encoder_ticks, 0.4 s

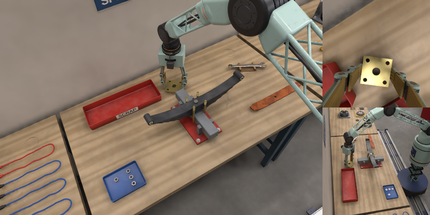R joints -8 59 71 0 50 49, 992 133 33, 0 0 -100, -65 -76 0, 85. Torso joints 158. Base. Camera 224 538 960, 57 -23 -79, -48 -87 -9
1958,2715,2855,2046,2619,2600,85,158,0,0,2048

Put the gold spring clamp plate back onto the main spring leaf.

1958,2682,2845,2046,2663,2600,76,158,0,0,2048
